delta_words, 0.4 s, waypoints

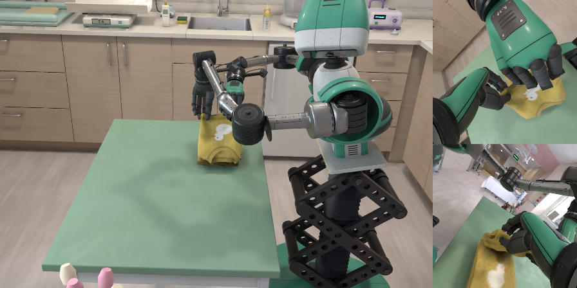R 89 689 1554, -2 91 -42, -13 -42 -90, 3, tips 16 43 122, 23 62 126, 4 60 126, -13 55 122, -27 56 109. L -15 691 1554, -1 93 -37, 0 -37 -93, 3, tips 17 -41 123, 19 -59 126, 4 -57 126, -13 -51 122, -28 -53 109. Base. Camera 850, 1 46 89, 100 -3 0

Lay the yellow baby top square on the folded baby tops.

R down 35 away 33 tipnear 3 close 3t502523488i498481493m500491496r500499499l500500500 L right 1 down 35 away 33 tipnear 4 close 3t502473487i501519493m500510496r500500500l500500500
